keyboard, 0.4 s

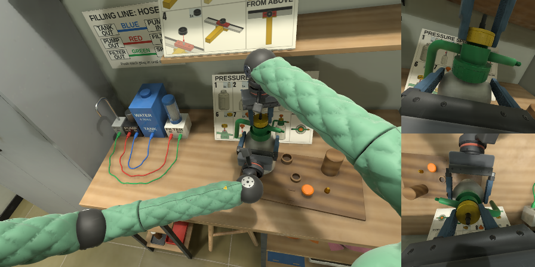R 91 574 549, -1 100 0, -100 -1 2, 47. L 89 659 546, 33 0 94, 94 0 -33, 105. Base. Camera 842, -14 73 67, 98 19 0

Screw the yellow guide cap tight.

R> e45 x9 L> x15
